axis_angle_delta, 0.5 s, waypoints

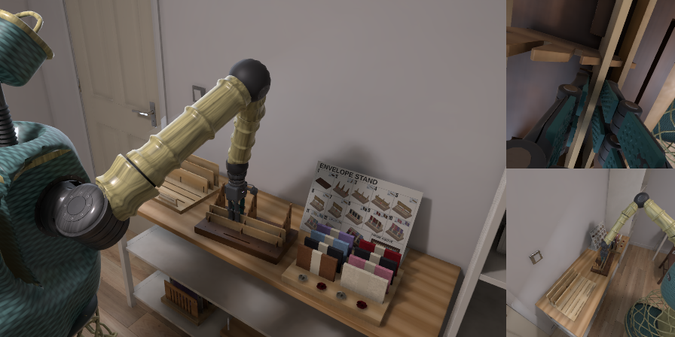R 711 -251 866, -2 0 -100, -100 5 2, 16. Base. Camera -430 -869 1744, 80 39 -45, 45 -89 3

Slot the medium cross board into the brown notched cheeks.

position: 1.0 1.9 8.6; rotation: 0.11 -0.24 -0.97 0.8
base: 0.0 0.0 0.0
